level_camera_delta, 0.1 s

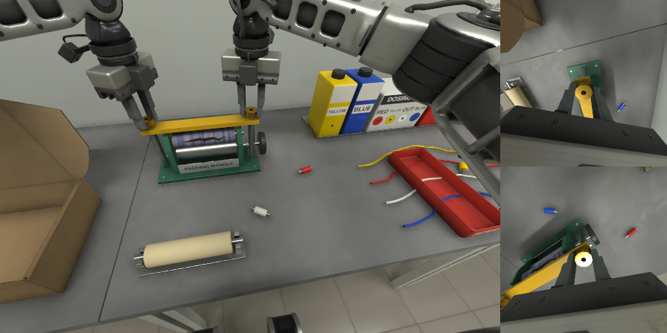R 3 243 420, 0 100 0, 98 0 -18, 29. L -230 243 379, 0 100 0, 28 0 96, 29. Base. Head -8 46. Camera 401, 0 72 69, 100 0 0

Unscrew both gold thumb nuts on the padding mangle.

R500500500500440500485 L499500500500440500485
